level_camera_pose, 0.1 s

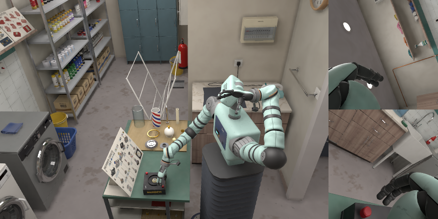R -86 1371 1136, 1 100 -1, -60 0 -80, 38, tips 13 15 104, 20 65 105, 5 66 105. L 237 629 920, -71 21 -67, 68 44 -58, 81, tips 13 10 103, 18 -89 104, 3 -90 105. Base. Camera 2340, -3 57 82, 100 6 0
R479843534501600499440500420038t500500500i500500500m500500500 L559657480429521433568544442081t500500500i500500500m500500500 B500500500

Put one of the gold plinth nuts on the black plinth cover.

R481839543501600500433500426042t500497500i500502500m500501500
